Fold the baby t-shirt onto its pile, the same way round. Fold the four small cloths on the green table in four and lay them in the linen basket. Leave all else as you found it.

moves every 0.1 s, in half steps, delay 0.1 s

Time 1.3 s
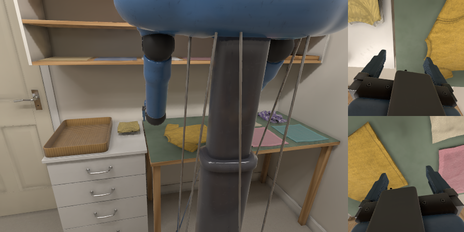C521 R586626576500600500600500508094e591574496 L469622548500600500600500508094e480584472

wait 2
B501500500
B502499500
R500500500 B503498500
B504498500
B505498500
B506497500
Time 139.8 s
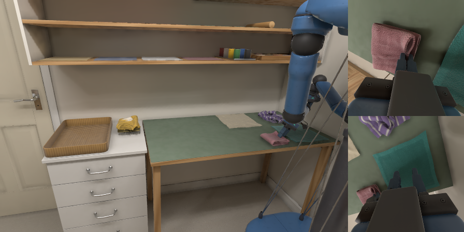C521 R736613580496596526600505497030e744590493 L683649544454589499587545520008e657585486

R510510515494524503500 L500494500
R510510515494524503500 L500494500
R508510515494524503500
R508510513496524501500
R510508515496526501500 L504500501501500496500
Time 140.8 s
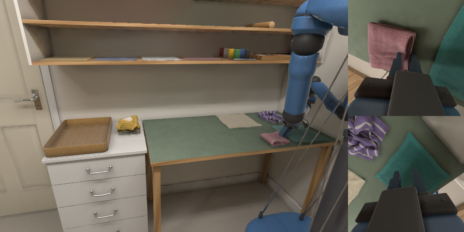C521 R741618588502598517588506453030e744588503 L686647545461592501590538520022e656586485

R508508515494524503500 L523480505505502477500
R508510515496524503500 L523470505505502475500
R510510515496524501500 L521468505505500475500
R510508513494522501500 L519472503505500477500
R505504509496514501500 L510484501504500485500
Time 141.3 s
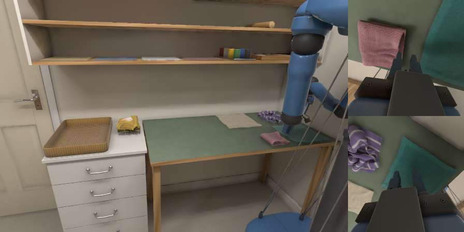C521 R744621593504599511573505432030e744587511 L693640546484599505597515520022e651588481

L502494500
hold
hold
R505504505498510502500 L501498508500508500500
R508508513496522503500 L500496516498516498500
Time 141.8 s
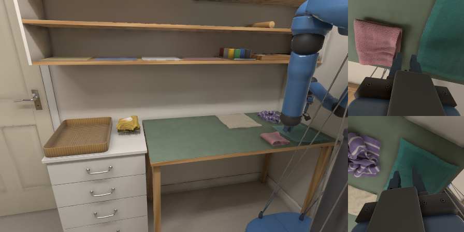C521 R744622594504599509570504428030e744586512 L694639546488599507598510520022e651588481

R510510517496524501500 L502496526498522498500
R510510515496524501500 L504494532498528498500
R508510515494524503500 L503492534496532499500
R508510515494524503500 L503492534496532499503
R510508515496524503500 L503492534496532499500
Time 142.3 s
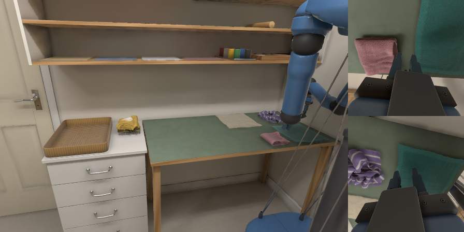C521 R747625598503600504551502414030e745584519 L694637554491599506599509494022e654586487

R510508515496524503500 L503490534498532498500
R510510515494524501500 L505492534498532498500
R508510515494524501500 L505492534498532498500
R508508513496522503500 L503492534498532498500
R508506511496518503500 L503492534496532499500
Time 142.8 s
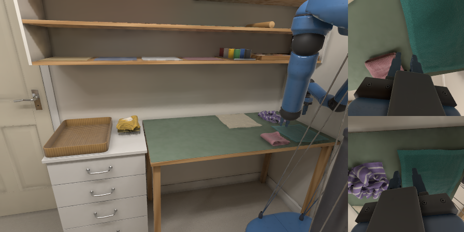C521 R750627602502600498529498404030e746582525 L696635564495600506593507463025e657583494

R507506507498514500500 L503490534496532499500
R505504505500510500500 L503492534498532498503
L503492534498532498500
R500498500500502500500 L503490534498530498500
R498498500 L505492534498530498500
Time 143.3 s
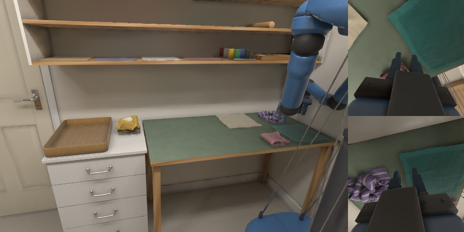C521 R751629604501600497520497402030e746581526 L697633574498600503577504436025e659579503

L505492534498532498504
R500500500 L503492534496532499500
L503492534496532499500
L503490534498532498500
L502490532498532498500
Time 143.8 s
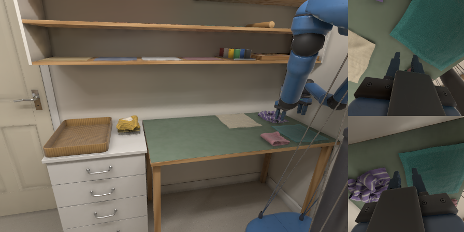C521 R751629604501600497519497402030e746581527 L698631583500600500554500416030e662573513

L502492532498532498500
L503492534498530498500
L504492530498528498500
L504492526498524498500
L501494520498518500500
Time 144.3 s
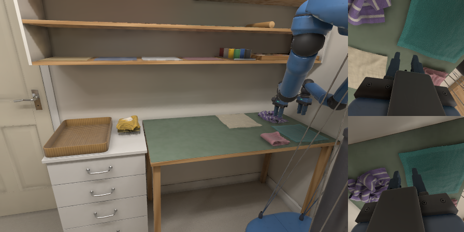C521 R751629604501600497519497402030e746581527 L699629591501600498530498405030e664567520

L500496514500512500500
L501498506500506500500
hold
hold
hold
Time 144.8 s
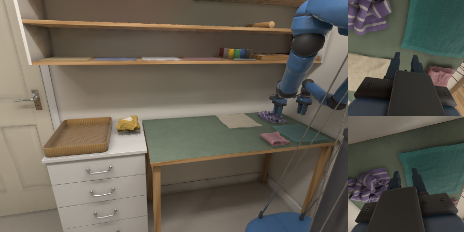C521 R751629604501600497519497402030e746581527 L699628595501600497520497402030e666563524

R500504500 L500504500
R500518500e500516502 L500518500e500518500
R500534500e500534500 L500534500e500536500
R500544498e500542500 L500544498e500544500
R500546500e500540500 L500546500e500540500
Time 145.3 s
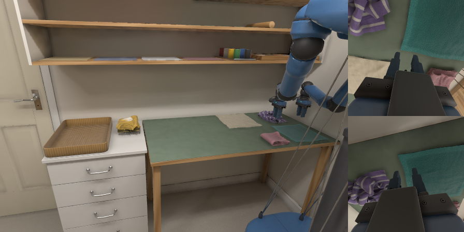C521 R751636604501600497519497402030e746587526 L699635595501600497520497402030e666569524

R500542500e500540500 L500542500e500540500
R500530500e500540502 L500530500e498542500
Re500524502 L500512500e498526500
hold
L500498500
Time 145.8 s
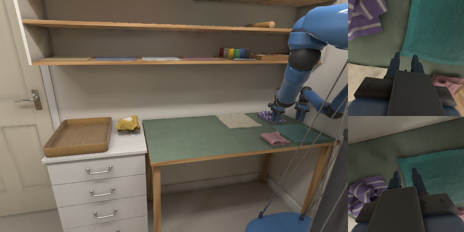C521 R751642604501600497519497402030e746595527 L699642595501600497520497402030e666577524

R500502498
hold
R500502500 L500502500
R502510502 L500510500
R505518503 L502518500
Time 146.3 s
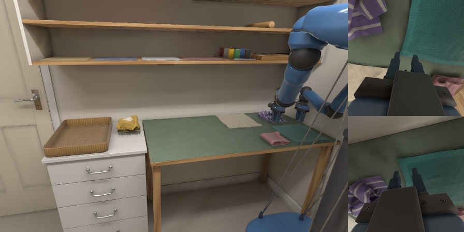C521 R751643604501600497519497402030e746594527 L699643595501600497520497402030e666577524

R505522503 L502524500
R505524503 L502526500
R502526502 L502526500
R500524502 L500524500
R500520500 L500520500500502498500
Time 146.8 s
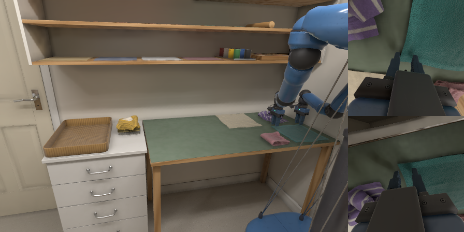C521 R752650605501600497519496402030e747594527 L700650595501600497520497402030e666575525

R500516500 L500516500
R500512500 L500512500500500500500
R500510500 L500510498
L500506498
R500506500 L500506500
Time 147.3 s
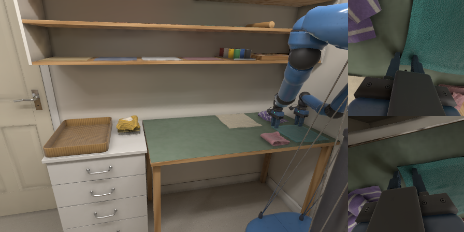C521 R752653605501600497519497402031e747594527 L699653595501600497519497402030e667574527

R500508500498498500500 L500506500500500500503
hold
hold
hold
hold
hold
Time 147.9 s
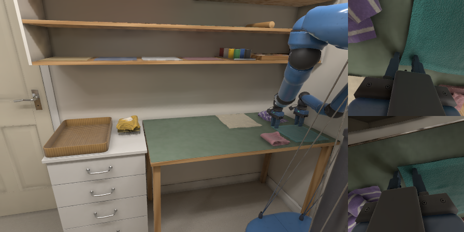C521 R752653605501600496520496402031e747594528 L699653595501600497519497402032e667574527

R500506500500500500497 L500506498500500500495
hold
hold
hold
R500506500502500502500
R500506502502500502497
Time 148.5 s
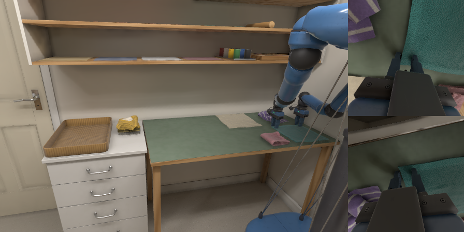C521 R752653605501600496520496402028e747594527 L700653594501600497519496402028e667574527

hold
hold
R500506502500500500497 L500506500500500500495
R500506500 L500506498
R500506500502500500494 L501506496500500500490
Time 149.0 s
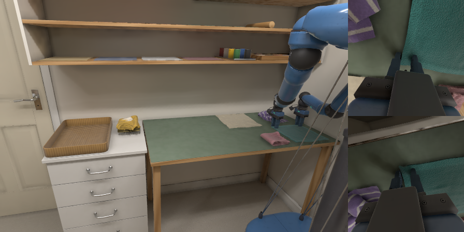C521 R752653604501600496520496402024e747594527 L700653594502600497519497402027e667574526

R500506498 L501506494
R500508498500500500494 L500504498500500502495
R501508496 L500506498
R501508494500500500493 L500506498500500500495
R501508492 L499506496
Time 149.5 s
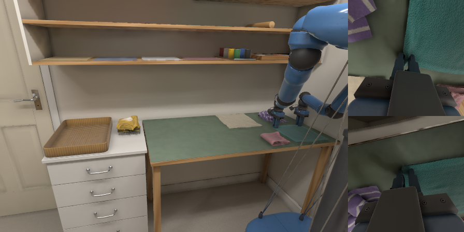C521 R752653604501600496520496402013e747594526 L700653593501600496519496402011e667575525

R503510492500500500496 L500506498502498500497
R501510494 L501506496
R501510494 L499508496
R503510492 L501506494
R503510492 L501506494
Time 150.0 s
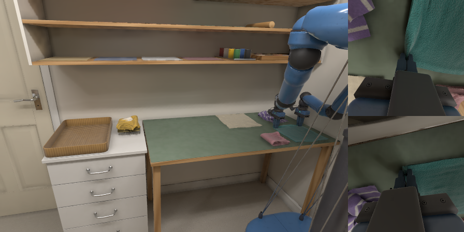C521 R752653603501600497520497402008e747595524 L700653592502600497520497402006e666577523

hold
hold
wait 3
R503500490498500500500 L501498492500500502500
R504490487500500500500 L501488490502500502500
R504482487504500501500 L503480490504500501500
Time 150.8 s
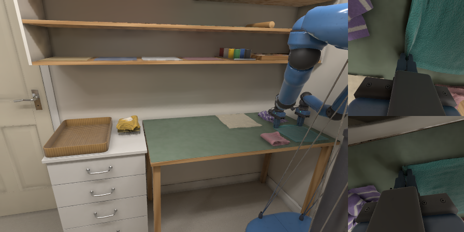C521 R753652601501600498520498402008e747596523 L700652591501600498520498402006e666580521

R502476488 L502474488504500501500
R502474488504500499500 L500474486504500501500
R502474488506500499500 L500474488504500501500
R504474485506500501500 L502476486504500501500
R504476485504500501500 L504478483504500501500
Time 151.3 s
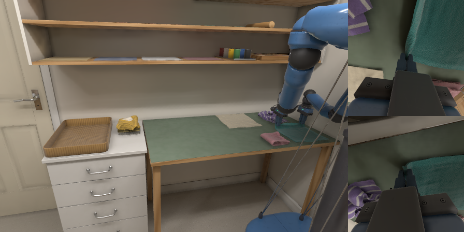C521 R753645597500600503520503402008e747598517 L701645587500600503520503402006e664585515

R503486490 L502486488
hold
hold
hold
hold
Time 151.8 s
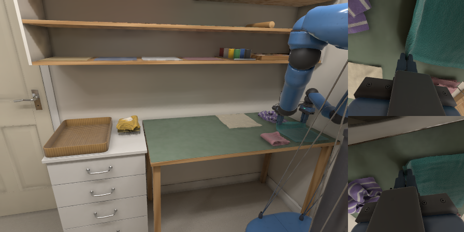C521 R754643596500600504520504402008e747599516 L701643586500600504520504402006e664586513

hold
R503488490504500501500 L501488490504500501500
R504478483506500501500 L503478481506500501500
R503474479506500501500 L503476479506500501500
R505474479506500501500 L503476479506500503500
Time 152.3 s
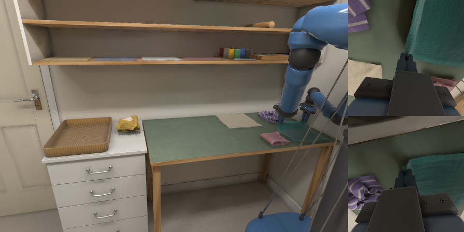C521 R754639593499600507520508402008e747600512 L702639583499600507520507402006e663588509

R505476479506500501500 L503476479506500503500
R503478481506500503500 L503478481506500501500
R503488490 L503486490
R502496498
R500500500
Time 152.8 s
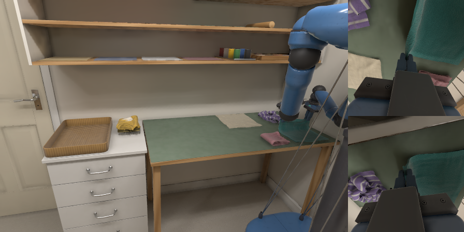C521 R755635590497599512520512403008e747601507 L702635579498599512520512403006e663591505

L498500500
B499500500
B490500500
B475500500
B461499500
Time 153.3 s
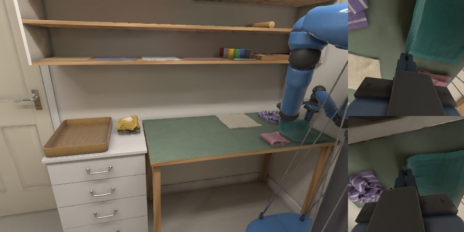C521 R755636586497599511520511403008e748601503 L703636576498599511520511403006e664591501

B452499501
B451500501
B459501500
B474500500
hold
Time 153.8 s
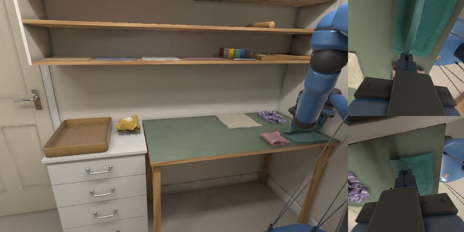C521 R761634562497599512520513403008e752601482 L708634551498599512520513403006e668591480

hold
hold
hold
hold
hold
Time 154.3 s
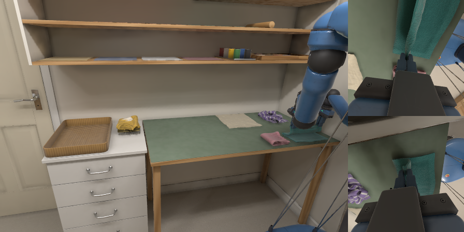C521 R760635564497599511520511403008e752601481 L707635554498599511520511403006e668591479

hold
hold
hold
hold
hold
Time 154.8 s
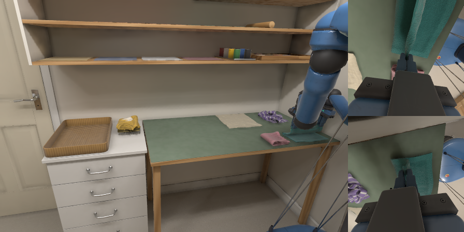C521 R760635563497599511520512403008e753601481 L708635553498599511520512403006e668591478

hold
R501502492504500501500 L501502492504500501500
R502508488506500501500 L502508488506500501500
R503512481508500501500 L503514481508500503500
R505516477512502502500 L503518477512500502500
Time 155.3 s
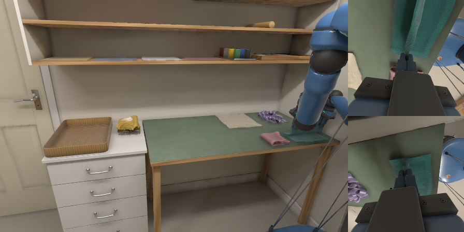C521 R760636561496599515520515403008e752602478 L708636551498599515520515403006e668592476

R504520473514502502500 L503520475515500504500
R505520475514500502500 L503520475515500504500
R505522479514500502500 L503522477512500502500
R503524481512500502500 L503526479512500502500
R503526481512500502500 L501526482515502504500
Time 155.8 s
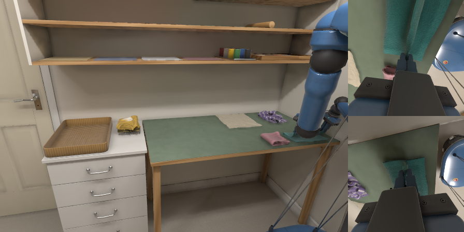C521 R762643554494596529519529406008e750603461 L709643544495596529519529406006e664598464

R504528483514500502500 L502526484513500504500
R502524486512500502495 L502526486512500502500
R502522488510500503500 L502524488510500503500
R501518492508502503500 L503518490508500501500
R501512494 L499512494506500501500
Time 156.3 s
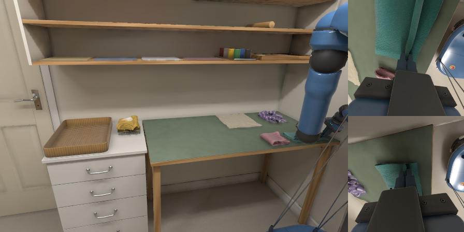C521 R762649551492592538518539410004e748603452 L710649540492592538518539410006e662600458

R500506498502500500500 L500506498
hold
hold
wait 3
R500500500500500500510 L500498500500500500506
R500498500500500500516 L500496500500500500514
